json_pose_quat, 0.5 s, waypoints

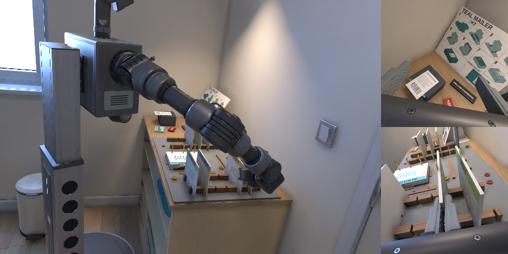R 460 -489 123, 39 85 -34, 91 -42 0, 4. L 584 342 320, 85 20 -49, 24 -97 2, 110. Base. Camera -417 -1123 652, 62 71 -33, 77 -62 12
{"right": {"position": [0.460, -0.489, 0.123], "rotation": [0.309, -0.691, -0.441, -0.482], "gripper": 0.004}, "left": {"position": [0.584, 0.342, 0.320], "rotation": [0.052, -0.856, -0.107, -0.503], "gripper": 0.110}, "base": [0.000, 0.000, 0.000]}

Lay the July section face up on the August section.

{"right": {"position": [0.460, -0.489, 0.151], "gripper": 0.000}}
